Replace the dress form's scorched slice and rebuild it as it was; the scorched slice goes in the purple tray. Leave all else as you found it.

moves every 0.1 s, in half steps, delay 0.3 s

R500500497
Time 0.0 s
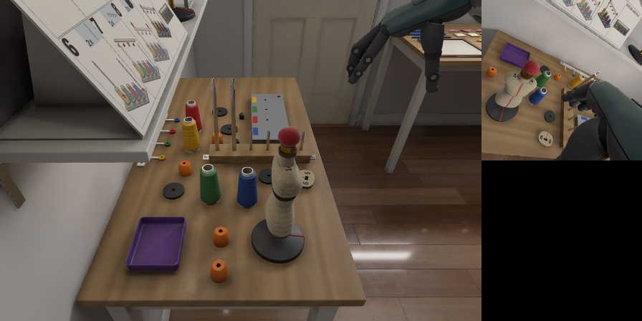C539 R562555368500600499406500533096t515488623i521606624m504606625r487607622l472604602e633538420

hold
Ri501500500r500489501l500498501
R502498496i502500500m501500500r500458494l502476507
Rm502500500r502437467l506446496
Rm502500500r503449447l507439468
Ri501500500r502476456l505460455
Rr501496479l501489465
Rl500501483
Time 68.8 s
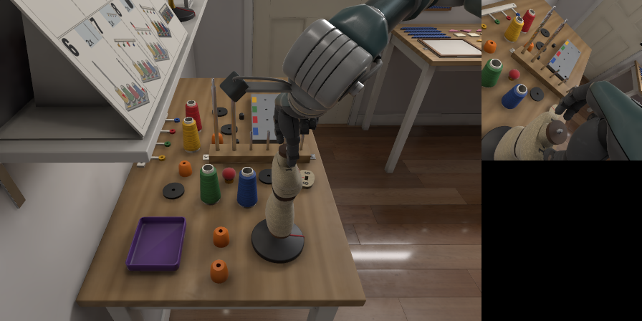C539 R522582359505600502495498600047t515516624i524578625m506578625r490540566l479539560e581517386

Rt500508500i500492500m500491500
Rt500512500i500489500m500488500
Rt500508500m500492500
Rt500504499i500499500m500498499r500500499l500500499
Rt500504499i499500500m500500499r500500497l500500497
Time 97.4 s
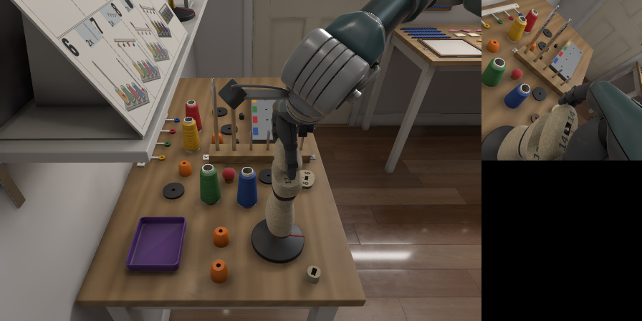C539 R521584359505600502494498600086t515497625i524596626m507600625r490542557l478541552e580517385

hold
hold
hold
R502490499e503490498
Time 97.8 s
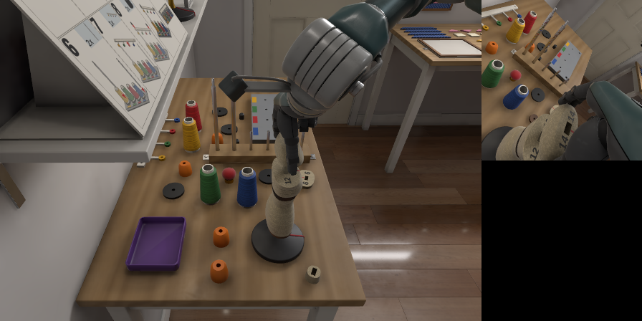C539 R521581359505600502494498600086t515497625i524596626m507600625r490542557l478541552e581516385

R502480499
R500474497
R502474496
R503468500500504500500
R504464509500510500500t500506501i499498500
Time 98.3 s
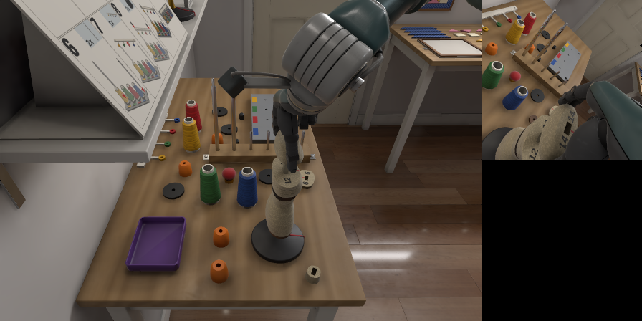C539 R521580359505600502494498600086t515497625i524596626m507600625r490542557l478541552e581514385

R510478525500522500500
R514496541500534500500
R518512553500544500500
R519516558501548502500
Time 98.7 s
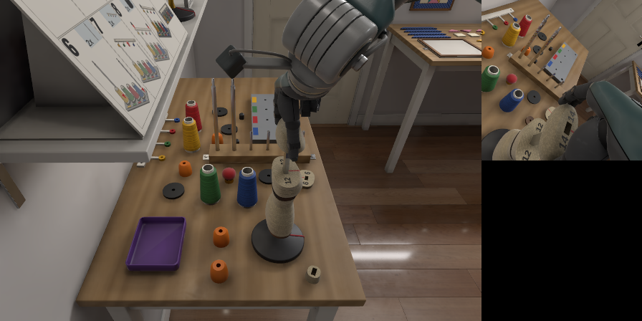C539 R521574360505600502496499600086t515497625i524596626m507600625r490542557l478541552e582512385

R519520555501550502500
R520520552503550500500
R520522549503548500500
R519524548500548500500e506512505
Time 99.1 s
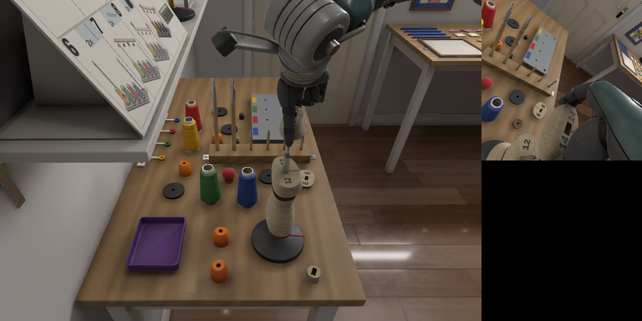C539 R524574368505600500520499598086t515497625i524596626m506600625r490542557l478541552e585515387

R518526546501548502500
R517526545501548502500
R518530539501548502500
R517532537501548502500
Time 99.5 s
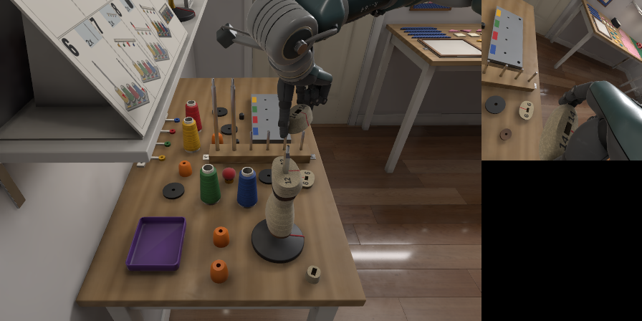C539 R527580380505600499556499583086t515497625i524596626m506600625r490542557l478541552e587518388

R516538533503548500500
R515542528503548500500
R514546520501548502500
R514552512501548502500
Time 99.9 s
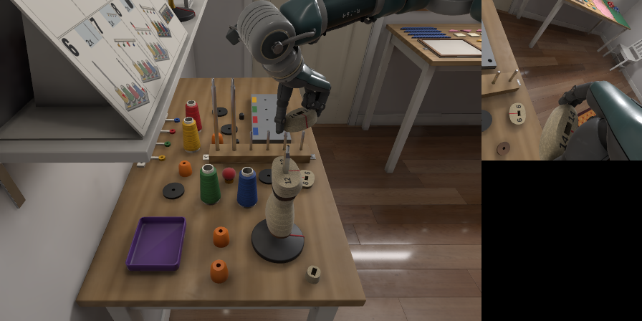C539 R530586389503600497581499559086t515497625i524596626m506600625r490542557l478541552e587522389

R510560503501548502500
R507568495501548502500e478524493
R504572488501548502500
R501572487501548502500
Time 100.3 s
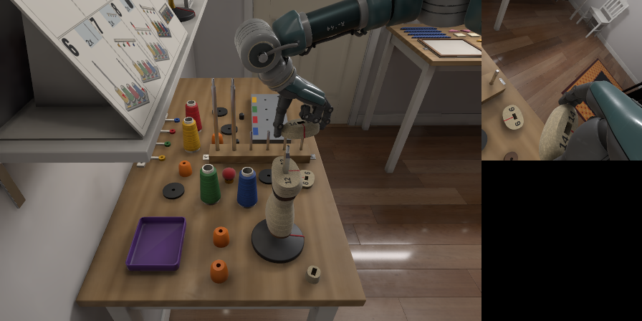C539 R533596394502600497596499528086t515497625i524596626m506600625r490542557l478541552e585526389

R497572485501548502500
R494572485501548502500
R490572483501548502500
R485570482501548502500
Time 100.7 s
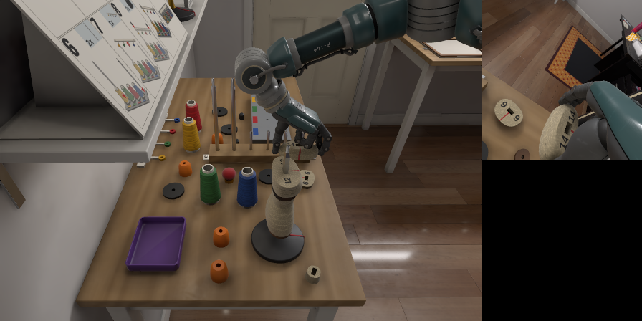C539 R533611393501600497600499494086t515497625i524596626m506600625r490542557l478541552e581532388

R482566481501546502500
R482560481501542502500
R485550486501534502500
R489536488501526502500
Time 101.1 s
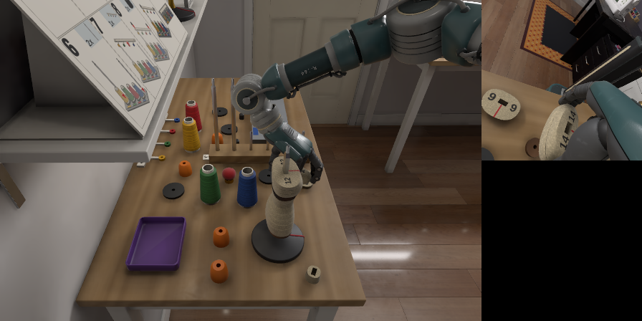C539 R530626390500600498592499460086t515497625i524596626m506600625r490542557l478541552e576541385

R494518492501514502500
hold
hold
hold
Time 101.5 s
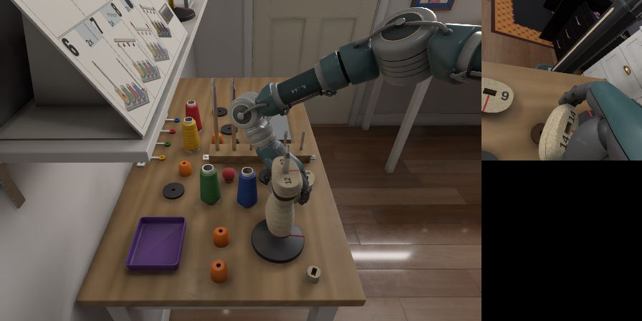C539 R527637387500600498579499438086t515497625i524596626m506600625r490542557l478541552e572548382

hold
R507508503499500498500
R510518507
R513526508499500498500
R510524507499500498500
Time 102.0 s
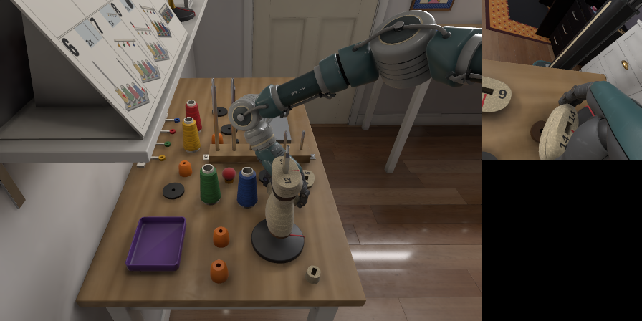C539 R526637387499600498578499437086t515497625i524596626m506600625r490542557l478541552e572549382

R508520504
R506514501
R503508498
hold
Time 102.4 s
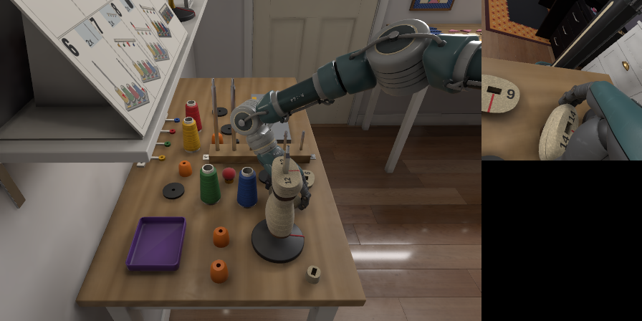C539 R528642389501600497577498437086t515497625i524596626m506600625r490542557l478541552e570552380

Ri500497500m500495500
hold
Rt500504500i500498500m500497500
Rt500501500i500500501m500499500
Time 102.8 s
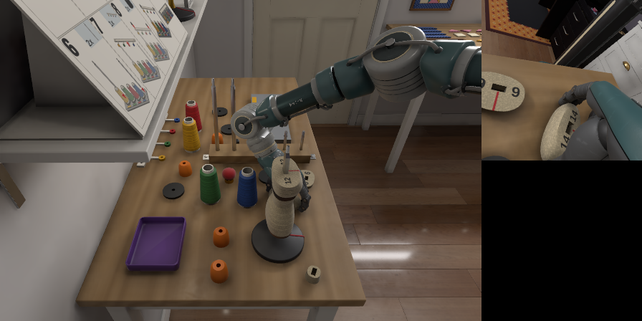C539 R528645389501600497577497437084t515498625i524596626m506599625r490542557l478541552e570554379

Rt500499500i500501500m500501500
Ri500502500m500502500
Rt500498500i500503499m500503500
Rt500498500i500504500m500503500
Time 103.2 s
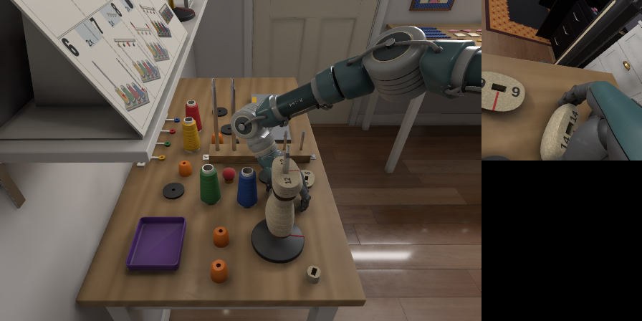C539 R528645389501600497577497437084t515498625i524595626m506599625r490542557l478541552e570554379

Rt500494499i500507499m500505500r500500501l500500501
Rt500494499i500506499r500498503l500500503
Rt500495499i500504499r500499506l500499503
Rl500499503
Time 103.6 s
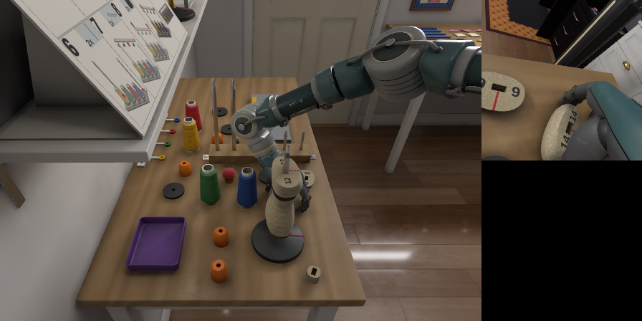C539 R528645389501600497577497437090t515495624i524598625m506602625r490542557l478541552e570554379

Ri500501500r500500504
Rl500500502
Rr500500502
Rr500500502l500500502
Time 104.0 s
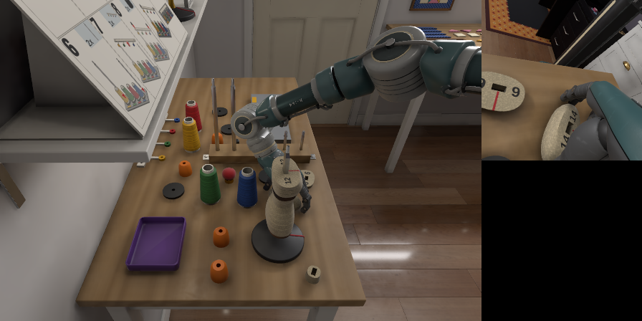C539 R528645389501600497577497437096t515489623i524604625m506606625r490540563l478540556e570554379

R502494496
R502474496l501499502
R503448498
R503420498500498500500e517446520
R505402494500496500500e522440524
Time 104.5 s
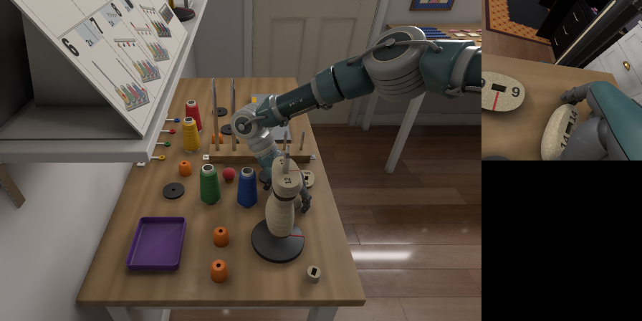C539 R528644389501600497577497437096t515489623i524605625m506606625r490540566l478540558e570554380

R507394490500492500500
R515394487500486500500
R522396482499478498500
R529400475499470498500
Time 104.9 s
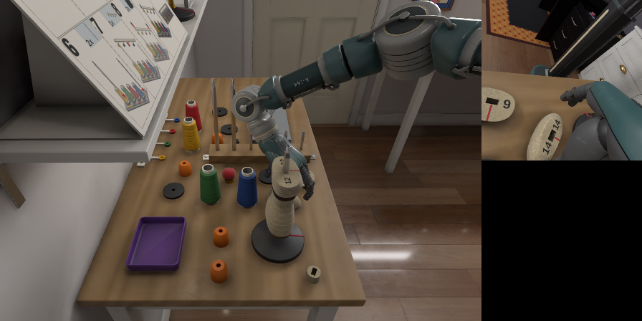C539 R528630389501600497578498438096t515489623i524605625m506606625r490540566l479539560e574544384

R539406468497460500500
R550414460497448500500
R561428452497436500500
R566440444499424498500
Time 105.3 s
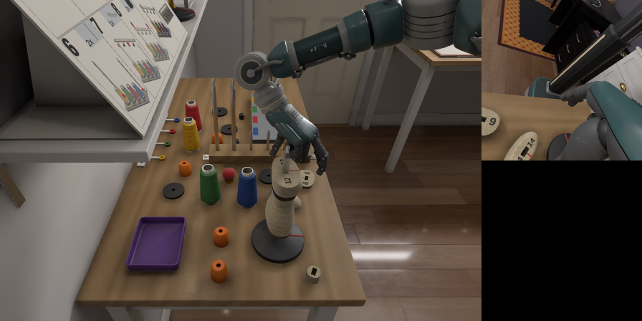C539 R533609386501600497587498450096t515489623i524605625m506606625r490540566l479539560e583533389

R559448441499416498500e535478507
R546450443497410500500e519456499
R522450448496408498500e499442491
R498450452498408497500e482444485
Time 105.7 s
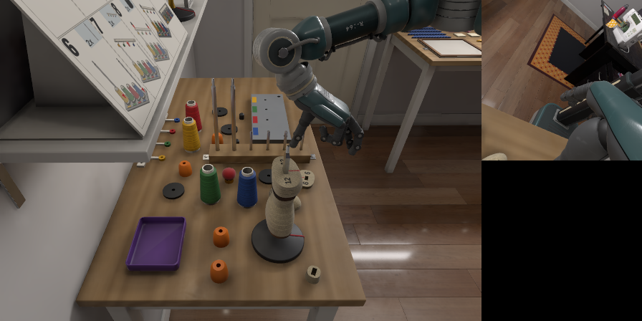C539 R544594378502600497600498492096t515489623i524605625m506606625r490540566l479539560e594528393

R468452459499410498500e469450480
R446452465499410498500e466458480
R425452470499410498500e462462478
R413454473499412498500e461468476
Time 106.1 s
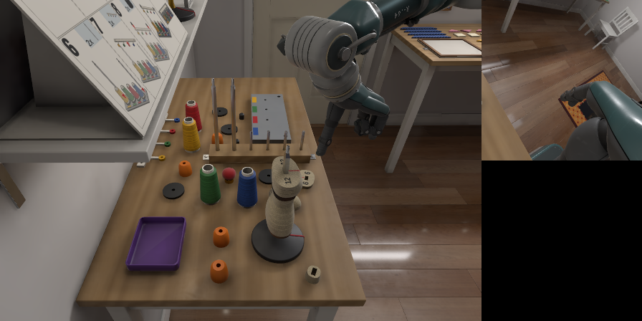C539 R550584368503600498585498553096t515489623i524605625m506606625r490540566l479539560e595518391

R407460475499416498500e468472479
R412470479500420500500e478478483
R438500485500444500500e484496492
R469528490500470500500e487512499
